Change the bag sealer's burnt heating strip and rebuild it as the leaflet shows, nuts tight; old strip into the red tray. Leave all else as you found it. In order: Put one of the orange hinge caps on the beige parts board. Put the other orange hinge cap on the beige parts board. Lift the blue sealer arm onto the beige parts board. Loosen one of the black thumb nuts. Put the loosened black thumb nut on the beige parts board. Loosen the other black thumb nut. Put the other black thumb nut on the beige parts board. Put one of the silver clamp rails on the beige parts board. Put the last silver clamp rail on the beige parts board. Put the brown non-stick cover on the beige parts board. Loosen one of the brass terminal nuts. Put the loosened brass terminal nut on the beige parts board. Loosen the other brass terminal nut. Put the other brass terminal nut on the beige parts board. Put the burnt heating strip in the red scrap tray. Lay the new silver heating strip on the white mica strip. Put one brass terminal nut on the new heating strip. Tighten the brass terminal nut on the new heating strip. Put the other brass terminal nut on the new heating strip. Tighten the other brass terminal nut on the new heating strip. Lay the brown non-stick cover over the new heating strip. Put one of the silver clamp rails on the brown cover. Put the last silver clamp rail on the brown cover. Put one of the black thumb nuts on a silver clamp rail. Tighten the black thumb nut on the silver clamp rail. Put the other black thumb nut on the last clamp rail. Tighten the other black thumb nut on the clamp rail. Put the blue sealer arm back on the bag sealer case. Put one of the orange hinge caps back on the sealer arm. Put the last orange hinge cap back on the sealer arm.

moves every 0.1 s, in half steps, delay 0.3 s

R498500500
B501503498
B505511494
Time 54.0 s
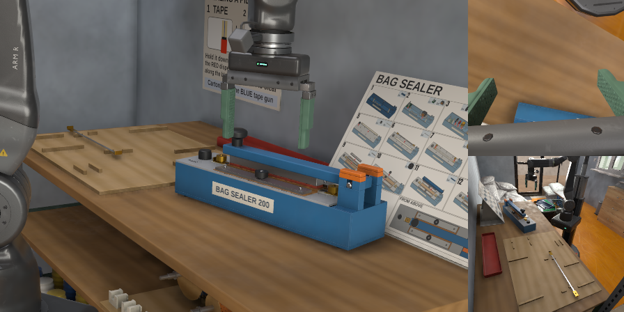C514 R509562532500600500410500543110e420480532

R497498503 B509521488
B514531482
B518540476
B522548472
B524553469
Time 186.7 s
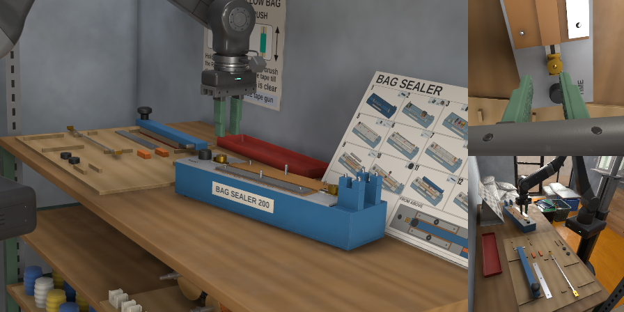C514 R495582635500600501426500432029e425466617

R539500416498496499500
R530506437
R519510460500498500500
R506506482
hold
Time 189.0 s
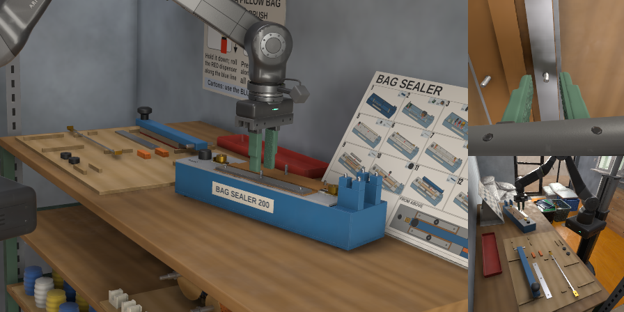C514 R512592602500600500430500428029e440475605

hold
R495502497
R495504497
R496506499
hold
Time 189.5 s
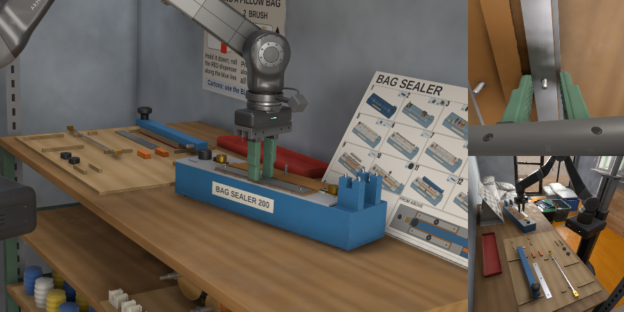C514 R512595602500600500430500428029e442476605

R496506499498500500471
hold
R498506500
R498506500500500502500
hold
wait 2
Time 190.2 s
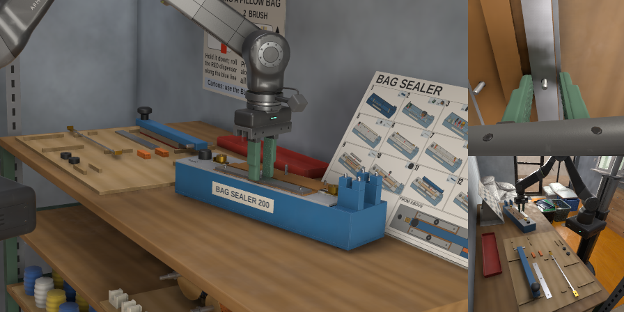C514 R512595602500600500430500428023e442476605

hold
hold
R496500499
R498496499500500500524
hold
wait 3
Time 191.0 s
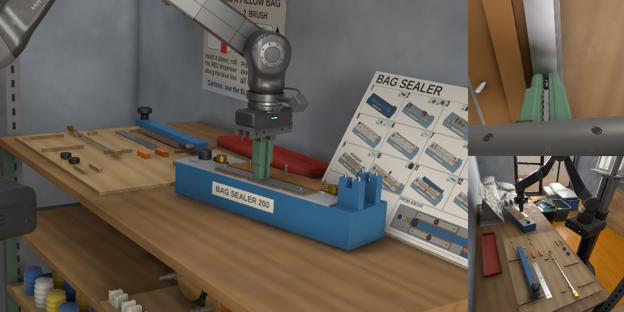C514 R512595602500600500430500428005e442476605

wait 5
R496498501
hold
R498498500
hold
hold
R496500501
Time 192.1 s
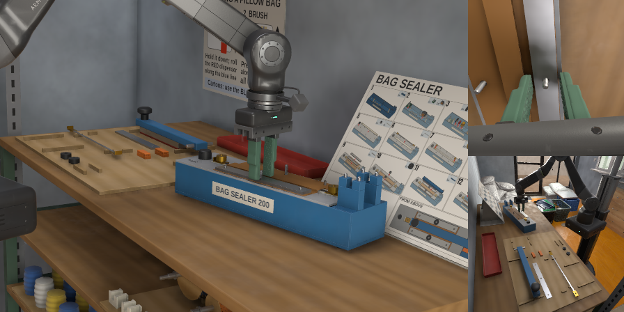C514 R512595602500600500430500428029e442476605

R496502499
R496502499
hold
R496500499
R495498497
hold
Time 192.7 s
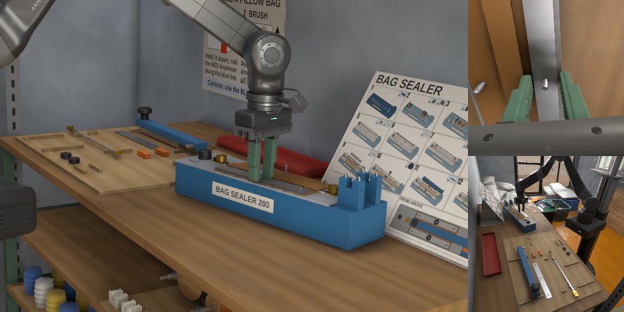C514 R512595602500600500430500428029e442476605

R496500499
R496502501
R498502500
hold
R498498500500500500471
